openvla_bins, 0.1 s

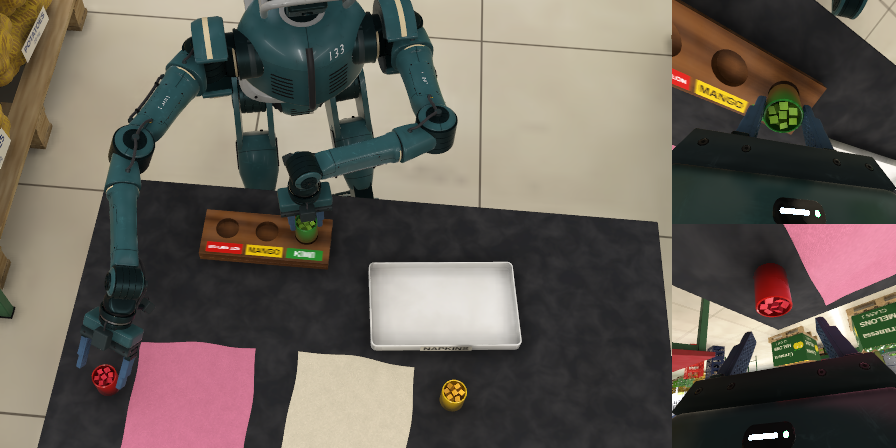R -468 295 1807, -31 87 37, 89 41 -22, 84. L -66 -4 2000, -1 50 86, 98 -15 9, 49. Base. Camera 1812, 1 -50 -87

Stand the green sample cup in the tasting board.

128 128 128 128 128 128 195 128 129 130 128 128 128 100 128 128 128
